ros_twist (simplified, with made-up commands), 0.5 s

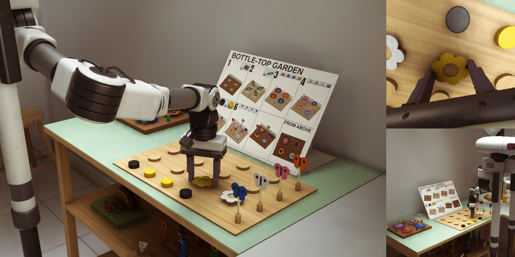R 527 -337 25, 0 -1 -100, -34 94 -1, 56. Base. Camera -360 -993 601, 73 57 -37, 61 -79 0

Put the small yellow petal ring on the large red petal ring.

twist: {linear: {x: 0.006, y: 0.012, z: 0.035}, angular: {x: 0.00, y: 0.00, z: 0.02}}
gripper: {position: 0.046}
cmd_vel: {linear: {x: 0.000, y: 0.000}, angular: {z: 0.000}}
